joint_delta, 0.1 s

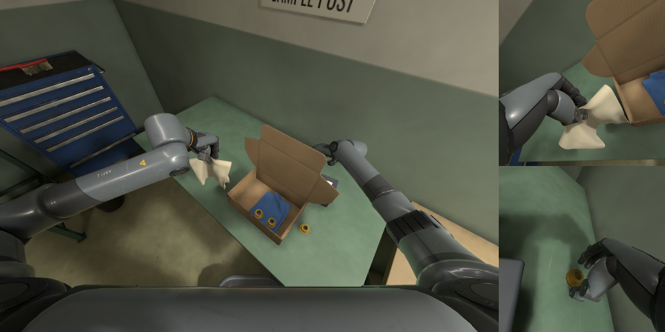R joints 28 39 -24 65 63 -44 -27, 674 -336 28, 8 3 -100, 88 47 8, 52, tips 17 13 124, 27 81 125, 6 81 125, -16 81 121. L joints 30 65 -41 135 43 -70 45, 501 130 243, 0 0 -100, -91 42 0, 0, tips 12 -37 124, 24 -51 125, 6 -54 126, -13 -48 121. Torso joints 738. Base. Head 0 52. Camera 125 0 686, 61 0 -79, 0 -100 0

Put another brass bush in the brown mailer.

R502495498486504507489500t500500500i500500500m500500500r500501500 Lt510463481i498520490m500514493r500500500 B500500500
